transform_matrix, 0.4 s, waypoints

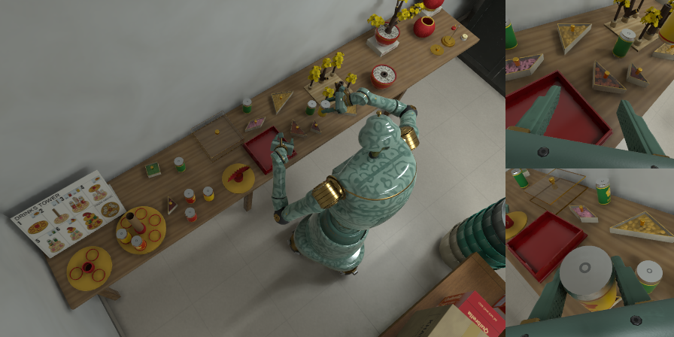R 507 -150 226, 53 63 -57, 76 -65 0, 52. L 483 133 191, 54 -63 -55, -76 -65 0, 70. Base. Camera -186 889 1942, 32 -27 -91, -58 -81 4
right matrix: 0.372 0.760 0.533 0.507 0.431 -0.650 0.626 -0.150 0.822 -0.003 -0.569 0.226; gripper: 0.052
left matrix: 0.360 -0.760 0.542 0.483 -0.418 -0.650 -0.634 0.133 0.834 0.002 -0.551 0.191; gripper: 0.070
base: 0.000 0.000 0.000

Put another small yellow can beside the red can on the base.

right matrix: 0.382 0.741 0.552 0.505 0.417 -0.671 0.613 -0.147 0.825 -0.005 -0.566 0.230; gripper: 0.044
left matrix: 0.359 -0.760 0.542 0.482 -0.418 -0.650 -0.634 0.132 0.835 0.002 -0.551 0.191
